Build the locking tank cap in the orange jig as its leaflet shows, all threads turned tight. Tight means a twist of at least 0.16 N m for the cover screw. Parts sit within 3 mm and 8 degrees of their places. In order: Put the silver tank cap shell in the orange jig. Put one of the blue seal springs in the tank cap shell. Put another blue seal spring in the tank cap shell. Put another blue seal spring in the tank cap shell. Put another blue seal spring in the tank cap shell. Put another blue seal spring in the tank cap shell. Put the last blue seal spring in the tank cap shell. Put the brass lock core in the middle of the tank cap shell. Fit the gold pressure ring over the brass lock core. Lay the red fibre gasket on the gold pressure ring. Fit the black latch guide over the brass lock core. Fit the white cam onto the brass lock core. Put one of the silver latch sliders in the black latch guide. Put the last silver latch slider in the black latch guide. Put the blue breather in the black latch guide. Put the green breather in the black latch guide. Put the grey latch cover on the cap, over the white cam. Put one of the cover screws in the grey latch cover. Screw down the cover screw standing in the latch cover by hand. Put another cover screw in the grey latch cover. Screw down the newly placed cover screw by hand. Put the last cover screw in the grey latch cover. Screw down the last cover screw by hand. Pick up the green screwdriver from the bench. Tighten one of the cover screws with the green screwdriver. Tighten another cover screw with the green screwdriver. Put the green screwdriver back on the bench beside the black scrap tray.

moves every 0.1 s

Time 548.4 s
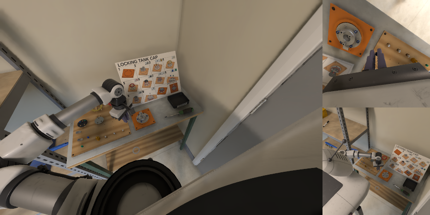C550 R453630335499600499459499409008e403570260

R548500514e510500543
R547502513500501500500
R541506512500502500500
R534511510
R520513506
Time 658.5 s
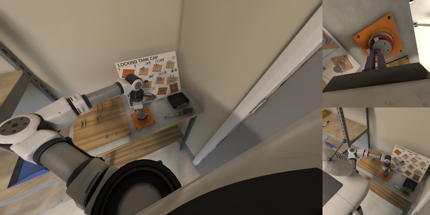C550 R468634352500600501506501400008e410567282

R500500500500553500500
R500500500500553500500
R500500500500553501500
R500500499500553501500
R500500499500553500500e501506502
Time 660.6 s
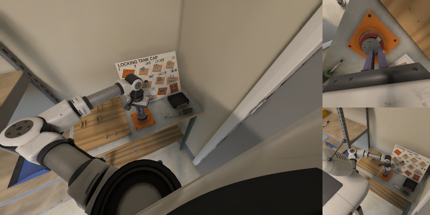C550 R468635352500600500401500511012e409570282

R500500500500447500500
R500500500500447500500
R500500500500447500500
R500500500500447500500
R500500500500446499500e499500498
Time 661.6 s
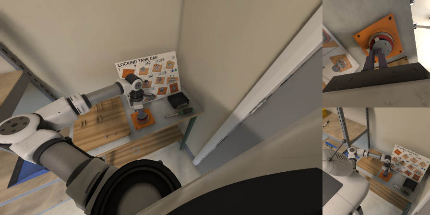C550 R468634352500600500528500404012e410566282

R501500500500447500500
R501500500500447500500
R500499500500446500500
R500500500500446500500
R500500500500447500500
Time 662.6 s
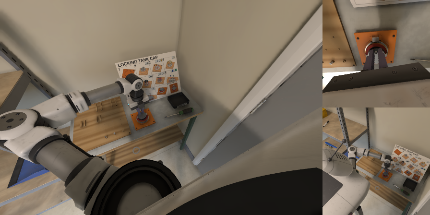C550 R468634352500600500577500563012e411562283

R500500500500446500500
R500500500500447499500
R500500500500447499500
R499500500500447500500e501495500
R500499500500447500500
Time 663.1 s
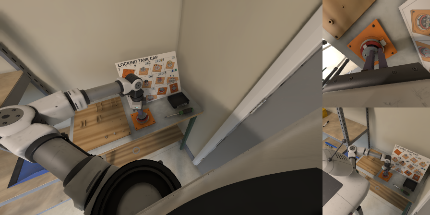C550 R468635352500600500490500599012e411558283

R501500500500450500500
R500500500500468500500
R500500500
hold
R500500500500500500488
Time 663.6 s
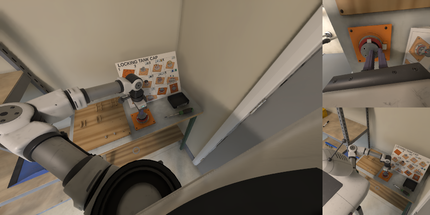C550 R468635352500600500445500583012e412556283

hold
hold
hold
hold
hold
R500500500500522500500
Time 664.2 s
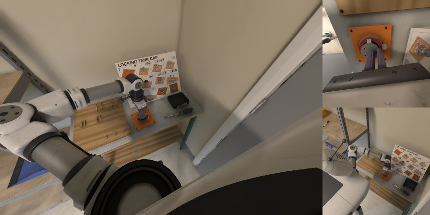C550 R468635352500600500448500585008e412556283

R500500500500544500500
R500500500500553500500
R500500500500553500500
R500500500500553500500e498510500
R500500500500553500500
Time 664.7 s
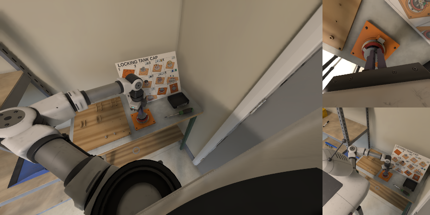C550 R468635351500600500541500591008e411560283

R500500500500553500500
R500500501500553500500
R500500501500553500500
R500500500500553500500
R500500500501553500500
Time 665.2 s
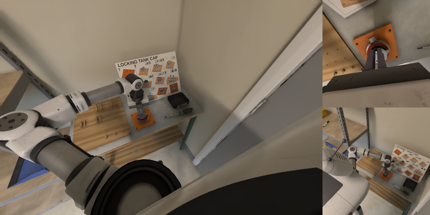C550 R468635351500600500599500517008e410563283

R500500500501553500500
R500500500500553500500
R500500500500553500500
R500500500500553500500
R500500500500553500500
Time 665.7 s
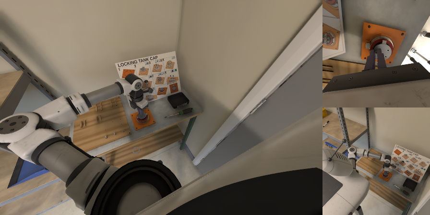C550 R468635352500600500569500428008e410565282

R501500500500554500500e500506501
R501500500500554500500
R500500500500553500500
R500500500500553500500
R500500500500553501500
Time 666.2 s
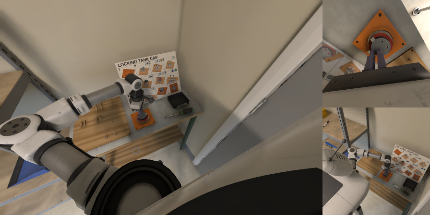C550 R468634352500600500478500403008e410567282

R500500499500553501500
R500500499500553500500
R500500500500553500500
R500500500500553500500
R500500500500553500500e501506502
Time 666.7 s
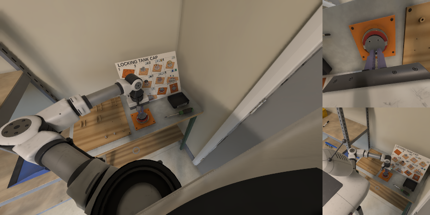C550 R468634352500600500407500464008e410568282

R500500500500553500500
R500500500500553501500
R500500500500553501500
R500500500500550500510
R500500500500532500504
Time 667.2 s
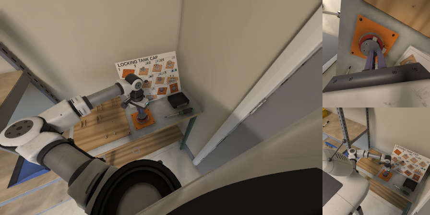C550 R468634352500600500415500553008e409570282

hold
hold
R500500500500500500500
hold
hold
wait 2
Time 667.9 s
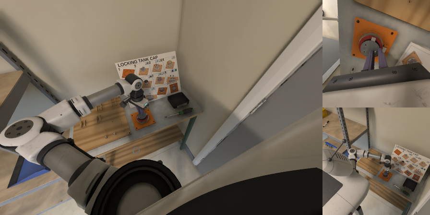C550 R468634352500600500418500557012e409570282

R500500500500478500500
R500500500500456500500
R500500500500448500500
R500500500500448500500e500499500
R500500500500447500500
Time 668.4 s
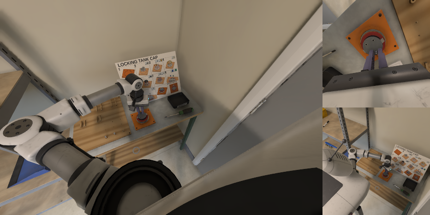C550 R468634352500600500402500481012e410569282

R500500500500447500500
R500500500500447500500
R500500500500447499500
R500500500500447499500e500501500
R499500500500447500500
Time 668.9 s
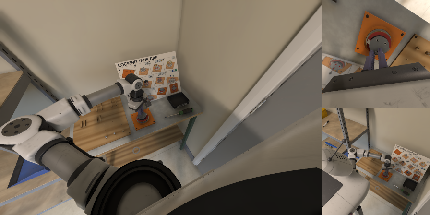C550 R468635352500600500461500408012e410568282

R500500500500447500500
R500500500500447500500
R500499500500447500500
R500500500500447500500
R500500500500447500500e501498501
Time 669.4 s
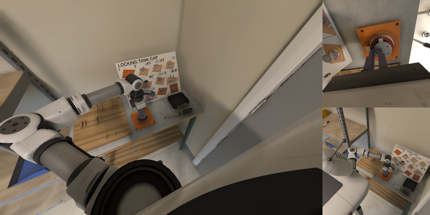C550 R468635352500600500555500417012e410566283

R500500500500447500500
R500500500500447500500
R500500500500447500500
R500500500500447500500
R500500500500447500500e500497499
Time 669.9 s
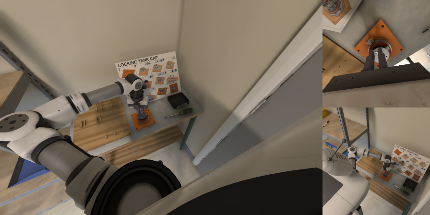C550 R468635352500600500600500499012e410564283

R500500500501447500500
R500500500500447500500
R500499500500447500500
R500500500500447500500
R500500500500447500500e501497501
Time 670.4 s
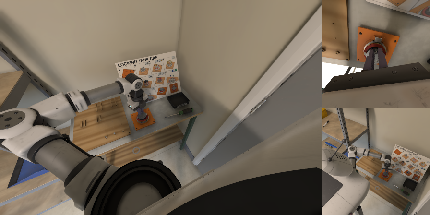C550 R468634352500600500556500583012e411561283

R500500500500447500500
R500500500500447500500
R500500500500447500500
R500500500500447500500
R500500500500451500500
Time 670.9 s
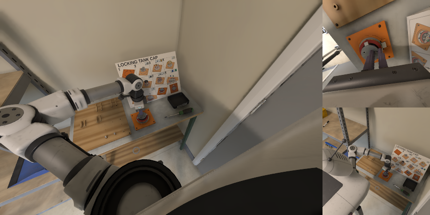C550 R468635352500600500463500593012e412558283

R501500500500469500500
hold
R500500500500498500500
R499500500500500500488
hold
R500500500
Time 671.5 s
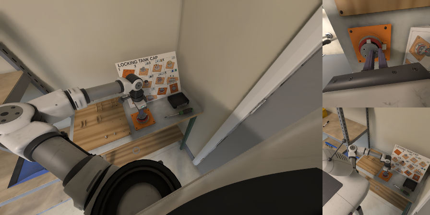C550 R468635352500600500446500584012e412556283

hold
hold
hold
hold
hold
R500500500500522500500
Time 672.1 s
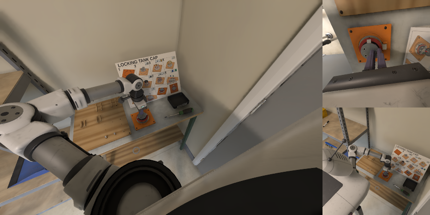C550 R468635352500600500449500586008e412556283

R500500500500544500500
R500500500500552500500e498510500
R500500500500552500500
R500500500500553500500
R500500500500553500500
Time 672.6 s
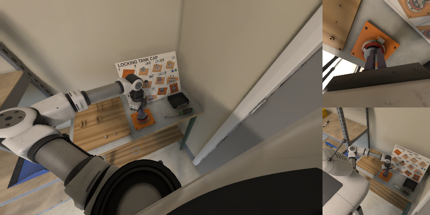C550 R468635352500600500542500591008e411560283

R500500500500553500500
R500500500500553500500
R500500500500553500500
R500500500500553500500
R500500501500554500500
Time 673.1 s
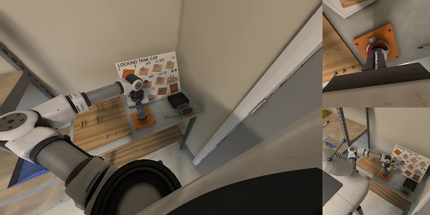C550 R468635351500600500599500516008e410563283

R500500501500554500500e499507500
R500500500500553500500
R500500500500553500500
R500500500500553500500
R500500500500553500500
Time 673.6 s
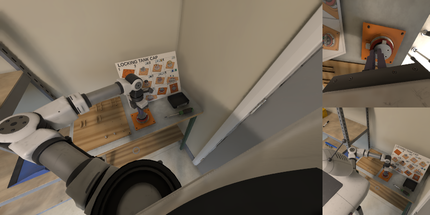C550 R468634352500600500568500426008e410565282

R500500500500553500500
R500500500500553500500
R500500500500553500500
R500500500500553500500
R500500500500553500500
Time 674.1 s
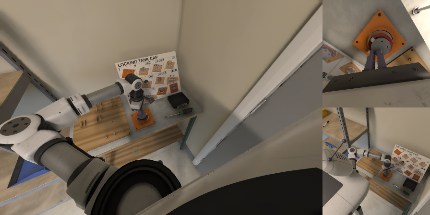C550 R468634352500600500476500403008e410567282

R500500499500553500500
R500500499500553500500e499505499
R500500500500553500500
R500500500500554500500
R500500500501554500500
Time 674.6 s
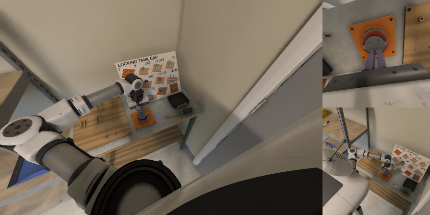C550 R468634352500600500406500466008e410569282

R500500500501553500500
R500500500500553501500
R500500500500553501500
R500500500500549500510
R500500500500531500504
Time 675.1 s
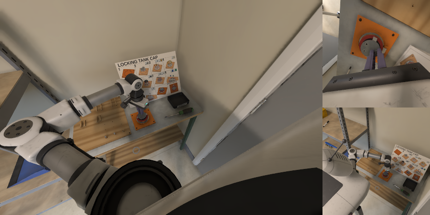C550 R468634352500600500416500554008e409570282

R500499500500512500500
hold
R500500500
hold
hold
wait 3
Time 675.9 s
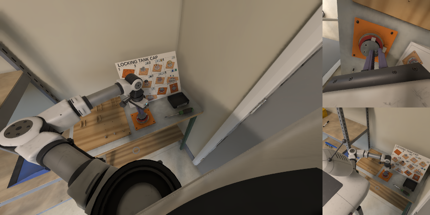C550 R468634352500600500419500558012e409570282

R500500500500478500500e499502499
R500500500500456500500
R500500500500448500500
R500500500500447500500
R500500500500447500500
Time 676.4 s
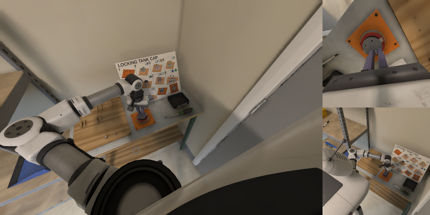C550 R468635352500600500400500492012e409570282

R500500500500447500500
R500500500500447500500
R500500500500447499500e501501501
R500500500500447499500
R500500500500447500500
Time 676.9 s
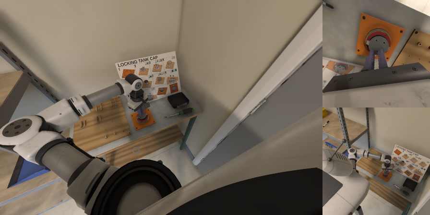C550 R468635352500600500451500413012e410568282

R500500500500447500500
R500500500500447500500
R499500500500446500500
R500500500500446500500
R500500500500447500500e500499500
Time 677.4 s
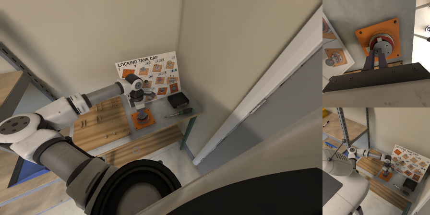C550 R468635352500600500546500411012e410566283

R500500500500447500500
R500500500500447500500
R500500500500447500500
R500500500501447500500
R500500500501447500500
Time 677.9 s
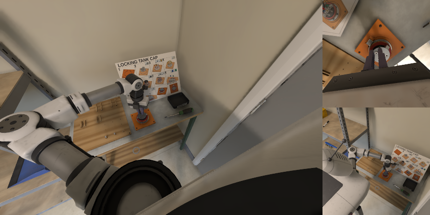C550 R468635352500600500599500489012e410564283

R500499500500447500500
R500499500500447500500e501498501
R500500500500447500500
R500500500500447500500
R500500500500447500500
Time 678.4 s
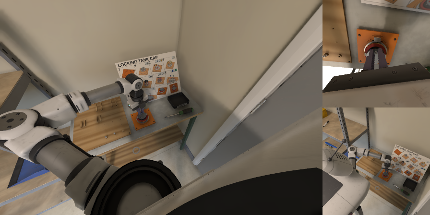C550 R468634352500600500564500577012e411562283

R500500500500447500500
R500500500500447500500
R500500500500447500500
R500500500500447500500e501496500
R500500500501450500500
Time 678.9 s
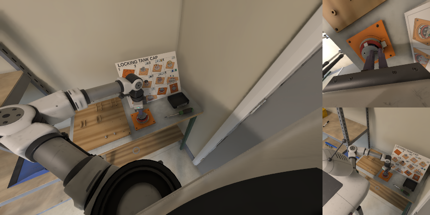C550 R468634352500600500472500596012e412558283

R500500500501468500500
hold
R500500500
R500500500499500500488
hold
